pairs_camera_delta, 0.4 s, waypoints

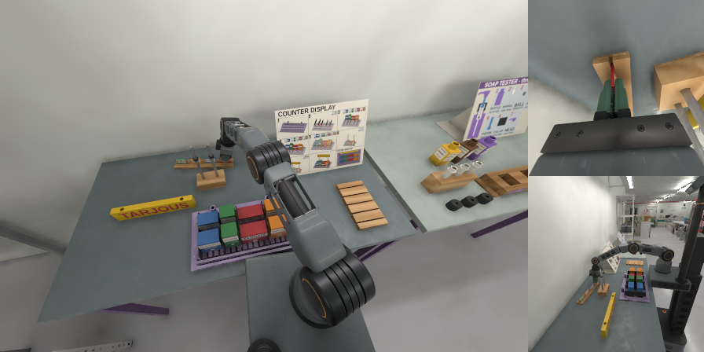R -185 -88 903, -26 60 76, 4 79 -61, 3. Base. Camera 709, 0 -61 -79

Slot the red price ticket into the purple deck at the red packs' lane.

position x=+9 y=-86 z=-135 rotation rx=+0.0 ry=+0.0 rz=+0.0 grip=-3 | base forward=+0 left=+0 turn_left=+0.0
